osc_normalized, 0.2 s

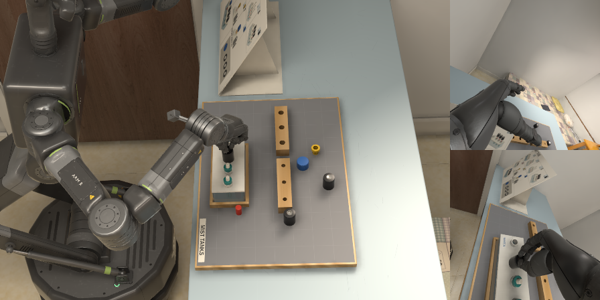R 489 -183 131, 1 1 -100, 50 87 1, 3, tips 15 38 124, 24 56 125, 6 56 125, -10 40 66, -21 39 60. L 571 215 415, 20 -95 -24, -97 -22 5, 96, tips 15 12 123, 21 -106 124, 4 -106 125, -13 -107 122, -28 -104 102. Base. Camera 559 -1422 1637, -4 63 -77, 100 -2 -7

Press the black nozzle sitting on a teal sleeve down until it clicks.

[0.004, 0.004, 0.023, 0.000, 0.000, 0.000, 0.92, 0.000, 0.000, 0.000, 0.000, 0.000, 0.000, 0.000, 0.000, 0.000, 0.000, 0.000, 0.000, 0.000, 0.000, 0.000, 0.000, 0.000, 0.000, 0.000, 0.000, 0.000, -1.00, 0.000, 0.000, 0.000, 0.000, 0.000, 0.000, 0.000, 0.000, 0.000, 0.000, 0.000, 0.000, 0.000, 0.000, 0.000, 0.000, 0.000, 0.000]
